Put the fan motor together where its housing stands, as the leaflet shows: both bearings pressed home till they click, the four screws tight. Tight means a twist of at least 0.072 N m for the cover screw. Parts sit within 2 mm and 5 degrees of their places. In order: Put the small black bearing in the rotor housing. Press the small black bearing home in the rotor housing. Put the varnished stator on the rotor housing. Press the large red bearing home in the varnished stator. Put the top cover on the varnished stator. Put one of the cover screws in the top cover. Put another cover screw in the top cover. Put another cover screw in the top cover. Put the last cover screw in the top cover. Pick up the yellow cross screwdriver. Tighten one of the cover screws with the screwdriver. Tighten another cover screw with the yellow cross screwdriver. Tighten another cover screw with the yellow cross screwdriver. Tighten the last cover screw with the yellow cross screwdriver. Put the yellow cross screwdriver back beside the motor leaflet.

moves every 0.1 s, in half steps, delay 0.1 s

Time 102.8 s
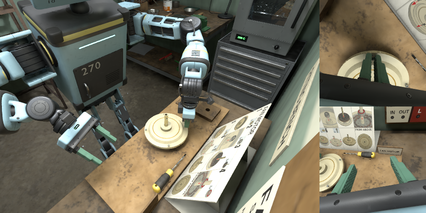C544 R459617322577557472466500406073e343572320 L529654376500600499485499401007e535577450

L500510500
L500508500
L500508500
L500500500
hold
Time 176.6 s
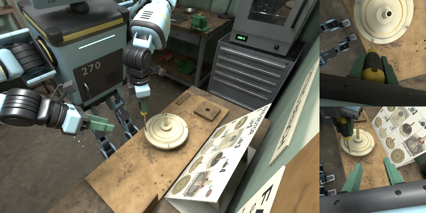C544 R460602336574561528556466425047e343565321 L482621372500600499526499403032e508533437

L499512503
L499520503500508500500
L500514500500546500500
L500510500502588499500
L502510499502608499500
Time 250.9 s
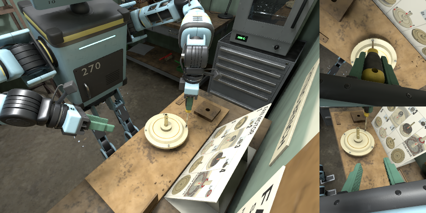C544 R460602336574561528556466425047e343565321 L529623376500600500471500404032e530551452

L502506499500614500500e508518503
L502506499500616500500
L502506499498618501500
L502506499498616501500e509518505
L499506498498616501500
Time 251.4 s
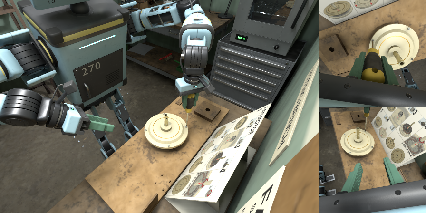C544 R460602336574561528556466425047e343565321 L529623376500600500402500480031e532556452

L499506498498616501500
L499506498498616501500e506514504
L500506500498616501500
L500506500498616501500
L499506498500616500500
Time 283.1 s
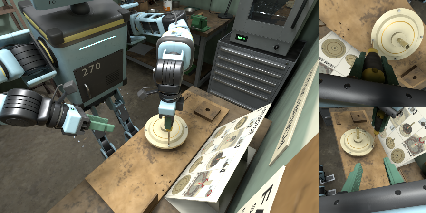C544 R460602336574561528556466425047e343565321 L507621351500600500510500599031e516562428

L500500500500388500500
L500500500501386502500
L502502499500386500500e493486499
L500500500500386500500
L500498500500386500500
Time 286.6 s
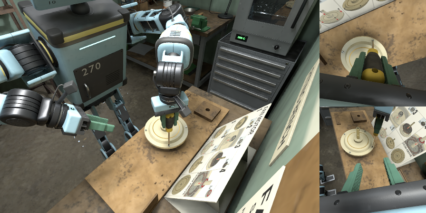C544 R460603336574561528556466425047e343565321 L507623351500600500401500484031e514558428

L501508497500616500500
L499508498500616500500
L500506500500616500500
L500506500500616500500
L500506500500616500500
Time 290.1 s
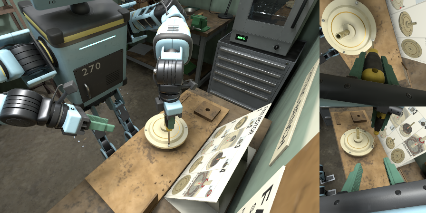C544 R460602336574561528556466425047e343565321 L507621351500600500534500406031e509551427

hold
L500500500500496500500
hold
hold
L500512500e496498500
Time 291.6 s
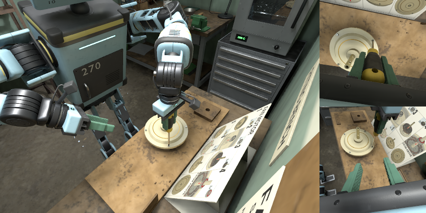C544 R460603336574561528556466425047e343565321 L507623351500600500424500435031e513556427

L502508499500616500500e507512501
L502508499500616500500
L500508500500616500500
L500508500500616500500
L500508500500616500500
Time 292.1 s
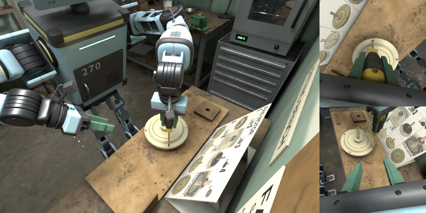C544 R460602336574561528556466425047e343565321 L507623351500600500407500535031e515560428

L500508500500616500500
L500508500500616500500
L500508500501616502500e504512500
L500508500501616502500e503510501
L500508500500618500500e504512500
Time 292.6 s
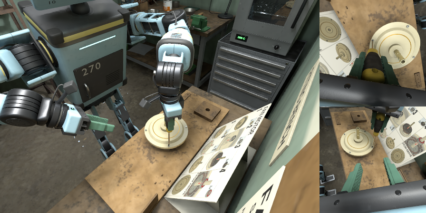C544 R460602336574561528556466425047e343565321 L507623352500600500486500599031e516563428

L500508500500616500500e506516499
L500508500501616502500e504514500
L500506500501608502500
L500496500500562500500
L498486501500506500500
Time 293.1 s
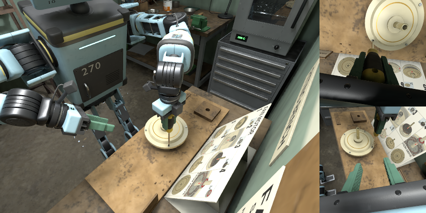C544 R460602336574561528556466425047e343565321 L507623352500600499576500565031e517565428

L500484500501450502500
L500492500501408502500
L499500498500390500500
L501500497500388500500
L502500499498388501500
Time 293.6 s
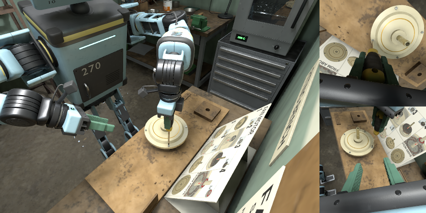C544 R460602336574561528556466425047e343565321 L507621351500600500521500598031e516563428

L500500500498386501500e498486501
L500500500500388500500
L500500500500388500500
L502500499500388500500
L500500500500386500500
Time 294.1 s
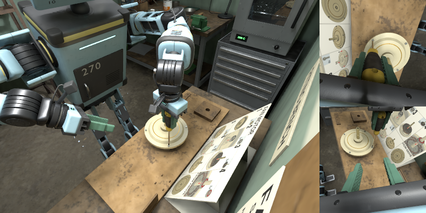C544 R460602336574561528556466425047e343565321 L507621351500600500425500566031e515561428

L501500502500386500500e494482501
L500500500498386501500
L500500500498386501500
L500500500500388500500
L500500500500388500500
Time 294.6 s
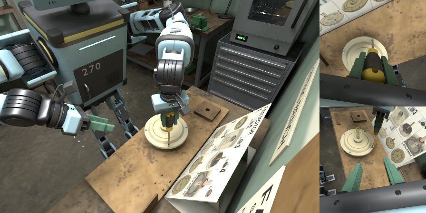C544 R460602336574561528556466425047e343565321 L507621351500600499406499467031e514557428

L500500500500386500500
L501500502500386500500e488480499
L500498500500386500500
L498498501500386500500
L500500500500388500500
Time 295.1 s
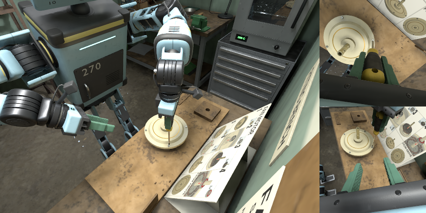C544 R460602336574561528556466425047e343565321 L507621351500600500483500402031e511553428

L500502500500388500500
L500500500500394500500
L500500500500434500500
L500500500500476500500
hold
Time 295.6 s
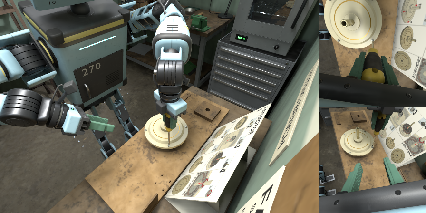C544 R460602336574561528556466425047e343565321 L507621351500600500560500420031e508550427

hold
L498510501
L498520501500508500500
L500518500500546500500
L500508500500586500500
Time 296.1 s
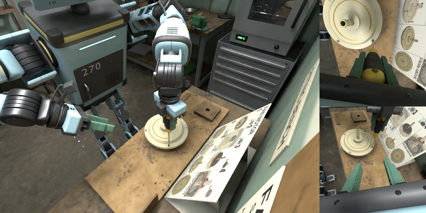C544 R460602336574561528556466425047e343565321 L507623351500600500555500417032e508550426

L500508500501604502500e511514504
L502508499501610502500
L500508500500612500500
L500508500500610500500
L500508500500610500500
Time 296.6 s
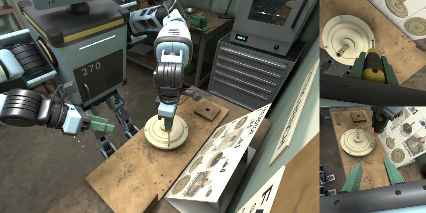C544 R460603336574561528556466425047e343565321 L507623351500600500462500407031e511554427

L502508499501610502500
L502508499500612500500
L500508500500612500500
L500508500500612500500
L502508499500610500500e507514501
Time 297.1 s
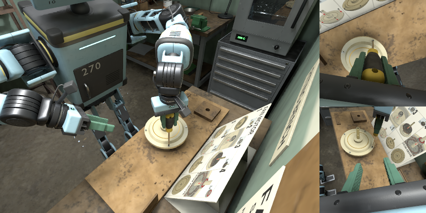C544 R460603336574561528556466425047e343565321 L507623351500600500401500483031e514558428

L502508499500610500500e504510500
L501508497500612500500e504512500
L499508498500612500500
L499508498500612500500
L500508500500610500500
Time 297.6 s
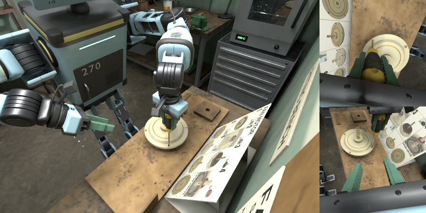C544 R460603336574561528556466425047e343565321 L507623351500600500434500575031e515561428

L500506500500602500500
L500496500500558500500
L502486499499506503500
L502484499499456503500
L500492500500418500500
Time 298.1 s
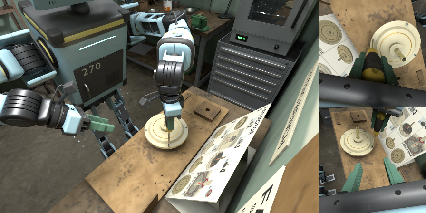C544 R460602336574561528556466425047e343565321 L507621351499600499477501597031e516563428

L498500501500402500500e493484499
L500500500500400500500
L502498499500400500500
L500502500500398500500
L500502500500400500500
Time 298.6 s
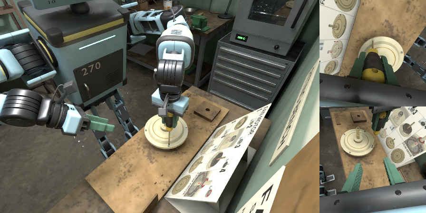C544 R460603336574561528556466425047e343565321 L508621351500600500409500541031e515560428

L500502500500408500500
L500500500500440500500
L500500500500478500500
hold
hold
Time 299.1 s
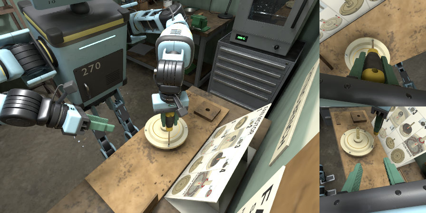C544 R460602336574561528556466425047e343565321 L507621351500600500401500488031e514558428

L501510502
L501520502500508500500
L500516500500548500500
L500508500500592500500e504510498
L500508500500612500500e504510500
L500508500500616500500e507512501
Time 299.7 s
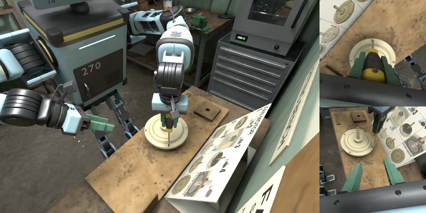C544 R460602336574561528556466425047e343565321 L507623351500600500403500522032e515560428

L500508500500616500500
L500506500500618500500
L498506501500620500500
L498506501500614500500
L502500499500470500500
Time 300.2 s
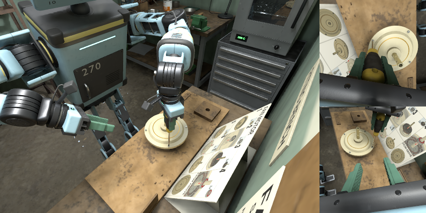C544 R460602336574561528556466425047e343565321 L507623351500600499473501596031e516563428

hold
hold
hold
L500500500
R503500501 L500500500500502500500
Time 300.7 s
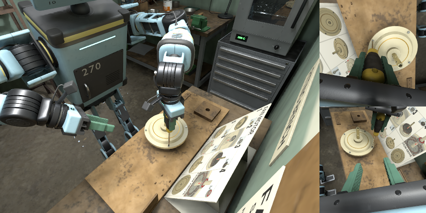C544 R460602336574561528556466425047e343565321 L507623351500600500461500592031e516563428

R508502507 L500498500500508500500
R517502518 L500496500500512500500
R533504533 L500490500
R544504543 L500488500500504500500
R552504551 L500486500
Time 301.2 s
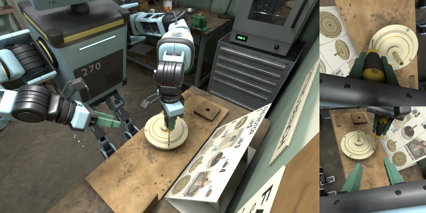C544 R465603341574561528556466425047e347563320 L507622351500600500466500594031e516563428

R555506552e567454493 L498486501498500501500
R557508551 L496480506492494506500
R556512549 L491474513483490510500
R554520541 L483464521471490518500
R547524531499500498500e564494499 L476460529463492526500e568486590
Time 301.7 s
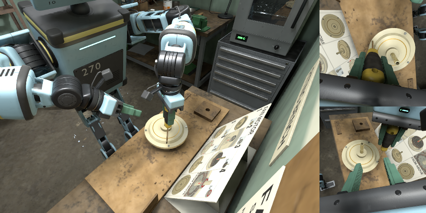C544 R480605354574561528557467425047e367552319 L506616353495599490462507592031e520560433

R534522517e545506497 L471466533455492532500
R519514509e526502499 L467476533453492533500
R508506503e511502499 L467488529456492534500
L471500522463492530500
L479506516474492525500
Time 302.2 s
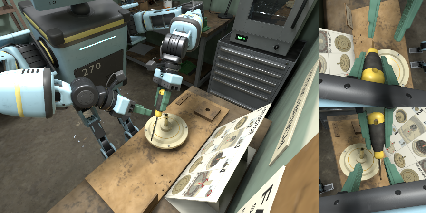C544 R487610358574561528556466425047e377551318 L498610361473583451450531581031e537562459

L485508509483494517500
L493508503493496508500
hold
hold
R507504501501502502500
R515510504
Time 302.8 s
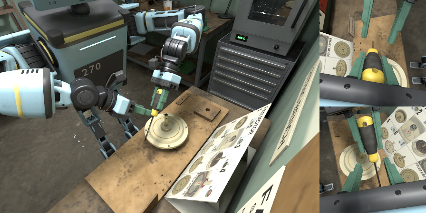C544 R487610358574561528556466425047e377552318 L496611362467574442443534575031e541568467

R523516507499502503500
R528520507499504503500
R528520507501502502500
R523518507
R518514505
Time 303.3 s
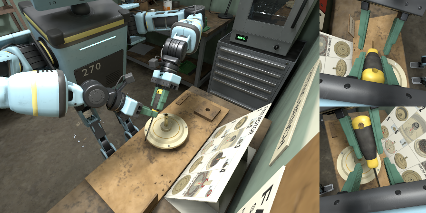C544 R492614360573563527556468424047e386552319 L496611362467575442443534575031e541568467

R511510506
R508506503
R503502501
Re501496502
hold
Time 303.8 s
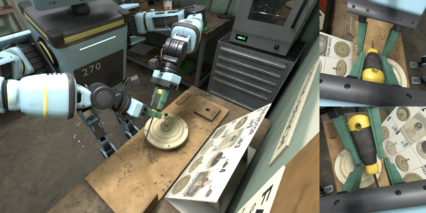C544 R495616361573563527556468423047e389553319 L496611362467574442443534575031e541568467

hold
R500502500500500500460
R500500500500500500460
R500498500500500500460
R500498500500500500472
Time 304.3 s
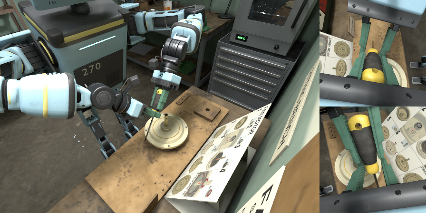C544 R495616361573563527556468423028e389553319 L496611362467575442443534575031e541568467

hold
hold
L498500501501502502525
hold
R500500500 L500500500500500500500
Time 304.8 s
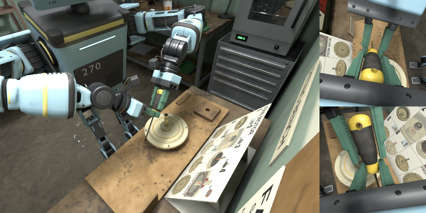C544 R495616361573563527556468423025e389553320 L496611362466574442443533575046e541568467

hold
L502496504
L507488510
L515470524
L525452539500498500500
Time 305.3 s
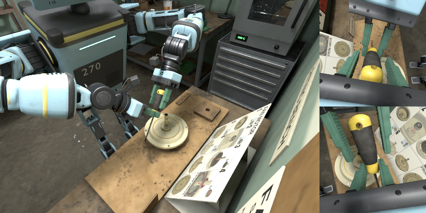C544 R495616361573563527556468423025e389553320 L497609364467574442443533575056e541568468

R502502499503506501500 L537446556499490503500
R504506494505516502500 L548454570496480506500
R505510487511524504500 L558474577494468511500
R508510483513530505500 L562496577493458514500e501504621
R510514478516538506500 L564514576492450517500
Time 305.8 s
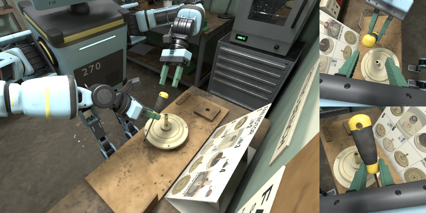C544 R496618359574563521546474415025e389556318 L509599381474570434428532562056e543566489

R511516475520548506500e509542491 L562524573491446518500
R511520471523554507500e515538495 L564532572491446518500
R512520473523554507500e522530499 L564532572491446518500
R512520473523554507500 L562532573492446517500
R510522473524554509500 L562534573492446517500
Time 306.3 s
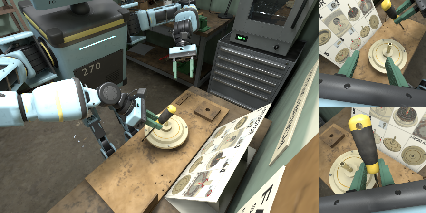C544 R499623352574567500505494400025e392566317 L526606402501562421404522516056e538572519

R507522472524554509500 L565532573491444518500
R507522472524554509500e532514507 L566532575491444518500
R508524474524552509500e535510510 L560532573492448517500
R508522474522552510500e535510510 L555528567492452517500
R506522475522554510500e535512510 L545524554493460514500
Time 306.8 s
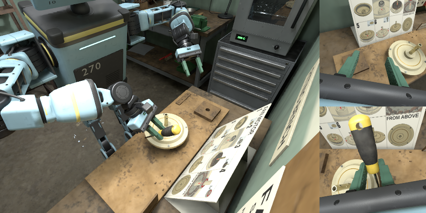C544 R501629344563576481456515411025e401571318 L543615422531558424406506466056e527580539

R504524476524554509500e535512513 L530516537497474508500
R506522475523554507500e533510513 L516510519499486503500
R506522475521552508500 L507504506
R503526479522552510500
R505520478524552509500 L500498500
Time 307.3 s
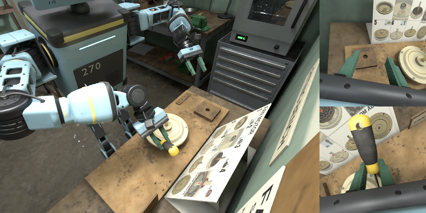C544 R503636338543586472418524448025e410575322 L549618429541557429413500450056e522581545

R504522480524552509500
R504522480524554509500
R504522480522554510500
R507522481522552510500
R507524481522552510500e532512521
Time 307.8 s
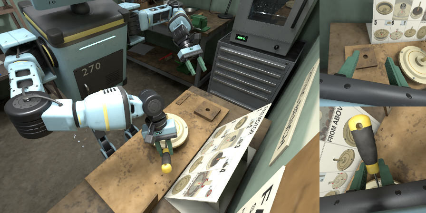C544 R505642332521595477402522501025e418580326 L549618429541557429413500450056e522581545

R505524482523552507500
R506526484523552507500
R506534484522552510500
R507546486522550510500
R508556488519542507500
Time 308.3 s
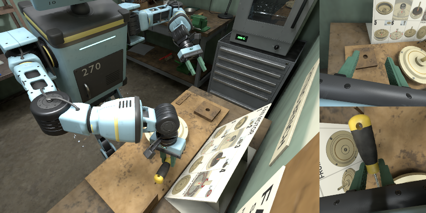C544 R506650327504600492414507550025e427586332 L549618429541557429413500450056e522581545

R505554491513530505500
R502542495505516502500
R501524497
R500510500
hold
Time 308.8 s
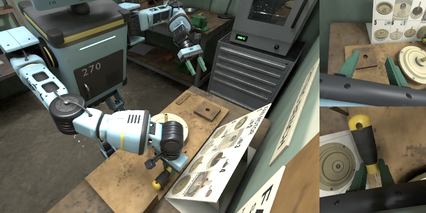C544 R507661326500600500425500566025e433593339 L549618429541557429413500450056e522581545

hold
R500508500
R500516500
R498522501499502503500
R500522500
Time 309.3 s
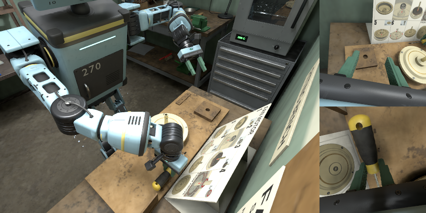C544 R507664326500600500425500566025e433594339 L549618429541557429413500450056e522581545

R500522500
R500516500
R500508500
hold
hold
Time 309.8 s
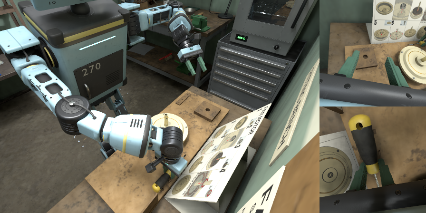C544 R507668326500600500425500567025e434597341 L549618429541557429413500450056e522581545

R499502498498500501521
hold
R500500500
R501498502500500500500
R500496500
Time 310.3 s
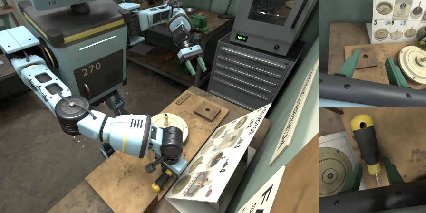C544 R507668326500600499425500567046e434597341 L549618429541557429413500450056e522581545

R500488500
R500472500
R490448498495490498500
R479432497488480497500
R465436492479466497500
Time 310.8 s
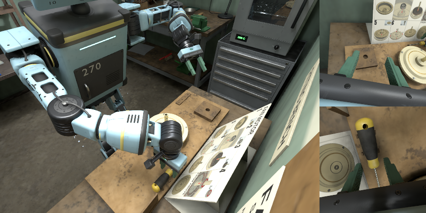C544 R506660325501600496422503563046e432593337 L549618429541557429413500450056e522581545

R456448492473456495500
R452458491472452493500
R453462493472450493500
R454464495471450494500
R454462495471450494500
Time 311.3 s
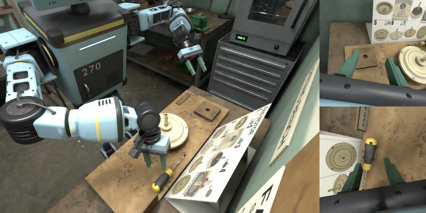C544 R494647324514596474405520523046e414582324 L549618429541557429413500450056e522581545

R454462495471450494500
R454462495471450494500e430468477
R454462497471452494500
R454462497471452494500
R455464499471450496500
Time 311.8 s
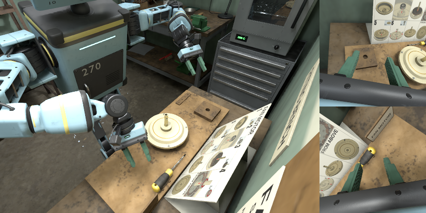C544 R481636322536584459408526471046e395574316 L549618429541557429413500450056e522581545

R455460499471450494500
R455462499471452494500
R456462501471452494500e403490501
R454462501471450494500e399492510
R454462501471452494500
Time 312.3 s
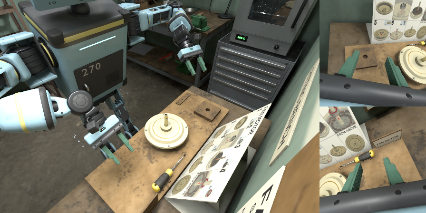C544 R469626322560569460433516427046e370572314 L549618429541557429413500450056e522581545

R457464502473454495500
R462470504476460496500
R473478504483472497500
R485486500490482498500
R494494501
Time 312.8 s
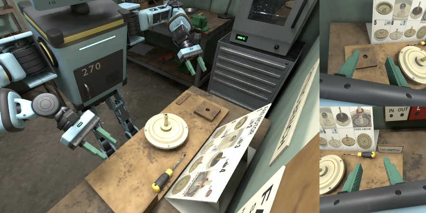C544 R459618323576558471463501407046e346573319 L549618429541557429413500450056e522581545

hold
R500500500500500500500
hold
hold
hold
